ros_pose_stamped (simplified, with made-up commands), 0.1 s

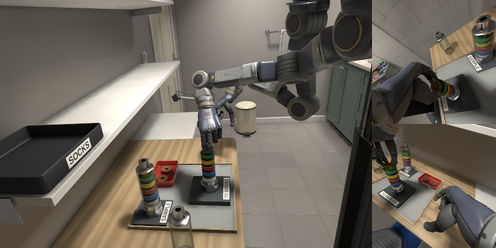R 378 -266 179, -8 42 -91, 98 20 0, 45, tips 15 6 125, 15 87 125, 6 44 74, -10 40 66, -21 39 59. L 430 -25 204, 0 -1 -100, 19 -98 1, 23, tips 17 -28 124, 23 -65 125, 6 -66 125, -10 -40 61, -21 -40 55. Base. Camera 346 735 632, 18 -90 -40, -98 -15 -10
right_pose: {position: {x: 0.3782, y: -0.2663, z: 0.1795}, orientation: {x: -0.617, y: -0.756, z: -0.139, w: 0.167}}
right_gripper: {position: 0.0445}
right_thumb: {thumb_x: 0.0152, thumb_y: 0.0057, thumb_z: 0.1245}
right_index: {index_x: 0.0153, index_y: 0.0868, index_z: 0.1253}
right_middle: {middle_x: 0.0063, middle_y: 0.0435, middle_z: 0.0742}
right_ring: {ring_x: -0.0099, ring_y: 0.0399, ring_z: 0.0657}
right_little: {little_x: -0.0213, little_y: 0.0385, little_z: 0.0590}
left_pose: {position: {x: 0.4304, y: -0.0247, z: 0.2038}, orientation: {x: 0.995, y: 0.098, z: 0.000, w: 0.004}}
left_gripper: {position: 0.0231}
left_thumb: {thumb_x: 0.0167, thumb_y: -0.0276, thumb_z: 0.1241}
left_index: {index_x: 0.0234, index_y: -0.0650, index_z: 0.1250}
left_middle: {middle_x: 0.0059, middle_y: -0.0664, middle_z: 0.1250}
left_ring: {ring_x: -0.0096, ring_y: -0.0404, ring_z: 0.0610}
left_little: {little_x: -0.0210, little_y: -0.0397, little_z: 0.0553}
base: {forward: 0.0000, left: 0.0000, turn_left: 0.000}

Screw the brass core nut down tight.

right_pose: {position: {x: 0.3781, y: -0.2660, z: 0.1794}, orientation: {x: -0.617, y: -0.756, z: -0.139, w: 0.167}}
right_gripper: {position: 0.0441}
right_thumb: {thumb_x: 0.0157, thumb_y: 0.0053, thumb_z: 0.1245}
right_index: {index_x: 0.0153, index_y: 0.0870, index_z: 0.1253}
right_middle: {middle_x: 0.0063, middle_y: 0.0436, middle_z: 0.0738}
right_ring: {ring_x: -0.0099, ring_y: 0.0398, ring_z: 0.0657}
right_little: {little_x: -0.0208, little_y: 0.0386, little_z: 0.0589}
left_pose: {position: {x: 0.4294, y: -0.0245, z: 0.2034}, orientation: {x: 0.990, y: -0.139, z: 0.003, w: 0.004}}
left_gripper: {position: 0.0079}
left_thumb: {thumb_x: 0.0174, thumb_y: -0.0601, thumb_z: 0.1106}
left_index: {index_x: 0.0213, index_y: -0.0495, index_z: 0.1198}
left_middle: {middle_x: 0.0050, middle_y: -0.0501, middle_z: 0.1183}
left_ring: {ring_x: -0.0096, ring_y: -0.0404, ring_z: 0.0589}
left_little: {little_x: -0.0210, little_y: -0.0402, little_z: 0.0533}
base: {forward: -0.0002, left: 0.0000, turn_left: 0.000}
